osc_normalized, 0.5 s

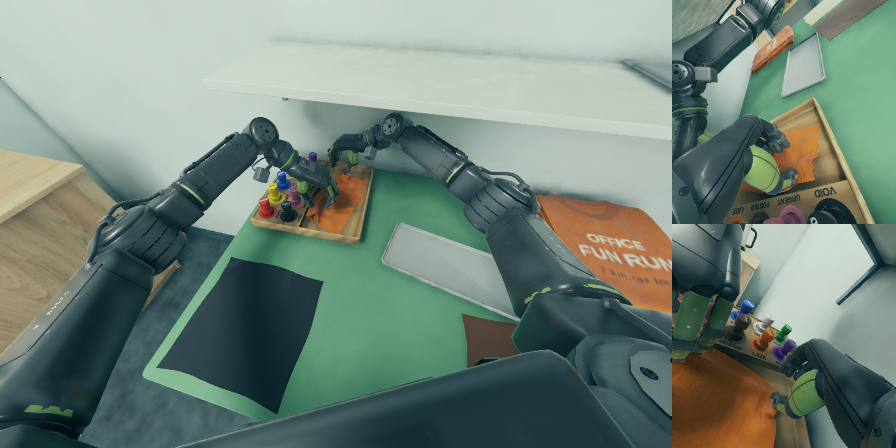R 685 -154 64, 18 20 -96, 65 71 28, 32, tips 15 23 124, 21 70 125, 4 71 126, -12 71 122, -28 73 109. L 541 -64 60, -1 -8 -100, 24 97 -8, 32, tips 15 -23 124, 21 -70 125, 4 -71 125, -13 -71 122, -28 -73 109. Base. Head -12 50. Camera 99 -17 499, 63 -13 -77, -21 -98 0

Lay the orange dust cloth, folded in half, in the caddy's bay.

[-0.005, 0.005, 0.060, 0.019, -0.010, -0.001, 0.33, 0.000, 0.000, 0.000, 0.000, 0.000, 0.000, 0.000, 0.000, 0.000, 0.000, 0.000, 0.000, 0.000, 0.000, 0.000, -0.006, 0.004, 0.058, -0.029, 0.006, 0.000, 0.32, 0.000, 0.000, 0.000, 0.000, 0.000, 0.000, 0.000, 0.000, 0.000, 0.000, 0.000, 0.000, 0.000, 0.000, 0.000, 0.000, 0.000, 0.000, 0.000, 0.000]
